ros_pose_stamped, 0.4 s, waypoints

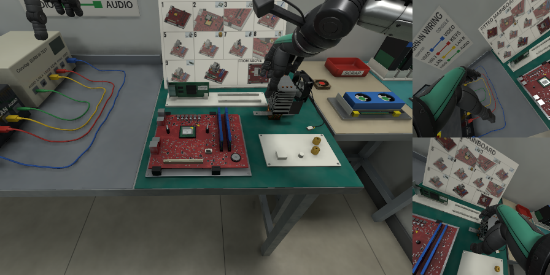R 621 -160 149, 8 18 -98, 98 -17 5, 68, tips 15 5 124, 24 88 125, 6 88 125, -10 40 66, -21 40 59. L 572 233 297, 0 0 -100, -100 0 0, 96, tips 15 12 123, 21 -106 124, 4 -106 125, -12 -107 122, -28 -104 102. Base. Camera 190 -2 403, 70 -2 -72, -2 -100 1
right_pose: {position: {x: 0.6205, y: -0.1601, z: 0.1486}, orientation: {x: -0.760, y: -0.642, z: -0.088, w: 0.043}}
right_gripper: {position: 0.0679}
right_thumb: {thumb_x: 0.0146, thumb_y: 0.0055, thumb_z: 0.1243}
right_index: {index_x: 0.0241, index_y: 0.0883, index_z: 0.1255}
right_middle: {middle_x: 0.0063, middle_y: 0.0884, middle_z: 0.1250}
right_ring: {ring_x: -0.0099, ring_y: 0.0401, ring_z: 0.0662}
right_little: {little_x: -0.0211, little_y: 0.0395, little_z: 0.0590}
left_pose: {position: {x: 0.5717, y: 0.2332, z: 0.2971}, orientation: {x: 0.707, y: -0.707, z: 0.000, w: 0.000}}
left_gripper: {position: 0.0960}
left_thumb: {thumb_x: 0.0151, thumb_y: 0.0120, thumb_z: 0.1231}
left_index: {index_x: 0.0211, index_y: -0.1057, index_z: 0.1242}
left_middle: {middle_x: 0.0040, middle_y: -0.1062, middle_z: 0.1253}
left_ring: {ring_x: -0.0125, ring_y: -0.1069, ring_z: 0.1215}
left_little: {little_x: -0.0281, little_y: -0.1044, little_z: 0.1022}
base: {forward: 0.0000, left: 0.0000, turn_left: 0.000}

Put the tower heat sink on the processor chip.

right_pose: {position: {x: 0.6300, y: -0.1853, z: 0.1586}, orientation: {x: -0.899, y: -0.418, z: -0.127, w: 0.029}}
right_gripper: {position: 0.0676}
right_thumb: {thumb_x: 0.0147, thumb_y: 0.0055, thumb_z: 0.1243}
right_index: {index_x: 0.0240, index_y: 0.0884, index_z: 0.1255}
right_middle: {middle_x: 0.0063, middle_y: 0.0886, middle_z: 0.1250}
right_ring: {ring_x: -0.0100, ring_y: 0.0400, ring_z: 0.0658}
right_little: {little_x: -0.0216, little_y: 0.0395, little_z: 0.0583}
left_pose: {position: {x: 0.5717, y: 0.2330, z: 0.2978}, orientation: {x: 0.707, y: -0.707, z: 0.000, w: 0.000}}
base: {forward: 0.0001, left: 0.0002, turn_left: 0.000}
